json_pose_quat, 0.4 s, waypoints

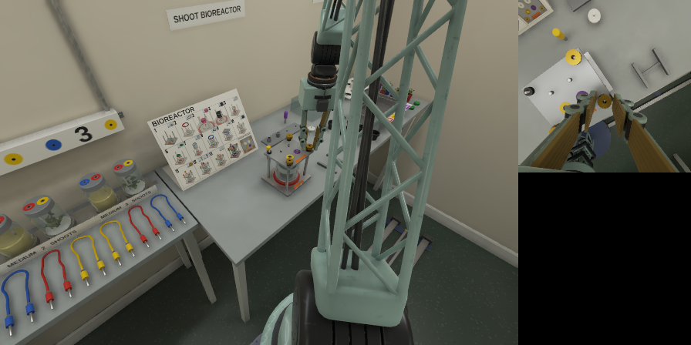R 456 -480 187, 0 0 -100, -62 -78 0, 34. Base. Camera 41 155 738, 54 -48 -69, -67 -74 0
{"arm": {"position": [0.456, -0.480, 0.187], "rotation": [0.000, 0.944, -0.331, 0.001], "gripper": 0.034}, "base": [0.000, 0.000, 0.000]}

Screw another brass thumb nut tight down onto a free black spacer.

{"arm": {"position": [0.455, -0.480, 0.188], "rotation": [0.000, 0.973, -0.230, 0.001]}}
